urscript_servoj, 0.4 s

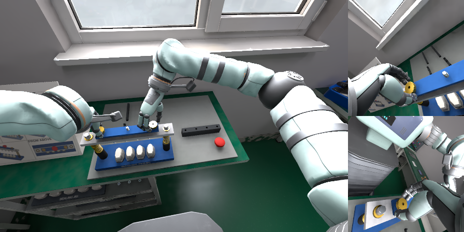R joints 88 39 -63 91 149 -96 -35, 422 3 205, -1 1 -100, -66 75 1, 32, tips 13 17 105, 20 61 105, 6 61 105. L joints 97 67 -79 138 103 -118 154, 422 167 205, 1 0 -100, -93 -37 -1, 32, tips 13 -17 105, 20 -61 105, 6 -61 105. Torso joints 230. Base. Head -9 41. Camera 150 -13 552, 64 -12 -76, -16 -99 2
servoj([1.5346, 0.6775, -1.0990, 1.5843, 2.6005, -1.6693, -0.6025]) # right
rq_move(155) # right
set_thumb([0.013, 0.017, 0.105]) # right
set_index([0.020, 0.061, 0.105]) # right
set_middle([0.006, 0.061, 0.105]) # right
servoj([1.6950, 1.1708, -1.3701, 2.4098, 1.7941, -2.0531, 2.6835]) # left
rq_move(155) # left
set_thumb([0.013, -0.017, 0.105]) # left
set_index([0.020, -0.061, 0.105]) # left
set_middle([0.006, -0.061, 0.105]) # left
set_torso([0.230])
set_base([0.000, 0.000, 0.0000])
set_head([-0.1607, 0.7150])

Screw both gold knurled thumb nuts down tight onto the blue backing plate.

servoj([1.5349, 0.6795, -1.0993, 1.5915, 2.5895, -1.6614, -0.5977]) # right
rq_move(178) # right
set_thumb([0.013, 0.023, 0.104]) # right
set_index([0.020, 0.057, 0.105]) # right
set_middle([0.006, 0.056, 0.105]) # right
servoj([1.6946, 1.1691, -1.3698, 2.4063, 1.7969, -2.0542, 2.6780]) # left
rq_move(177) # left
set_thumb([0.013, -0.022, 0.105]) # left
set_index([0.020, -0.056, 0.105]) # left
set_middle([0.006, -0.056, 0.105]) # left
set_base([0.000, 0.000, -0.0001])
